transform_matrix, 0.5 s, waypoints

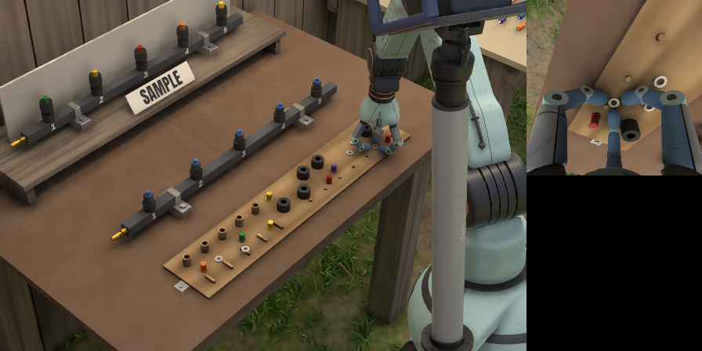R 363 -251 807, 0 0 -100, 100 6 0, 23, tips 0 -20 132, 17 10 132, -17 10 132. Base. Camera -495 1148 2109, 49 -57 -65, -75 -66 2
matrix: -0.058 0.998 0.001 0.363 0.998 0.058 0.001 -0.251 0.001 0.001 -1.000 0.807; gripper: 0.023; thumb: 0.000 -0.020 0.132; index: 0.017 0.010 0.132; middle: -0.017 0.010 0.132
base: 0.000 0.000 0.000

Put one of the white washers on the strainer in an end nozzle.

matrix: -0.058 0.998 0.000 0.362 0.998 0.058 0.001 -0.252 0.001 0.000 -1.000 0.805; gripper: 0.010; thumb: 0.000 -0.013 0.133; index: 0.010 0.006 0.133; middle: -0.011 0.006 0.133
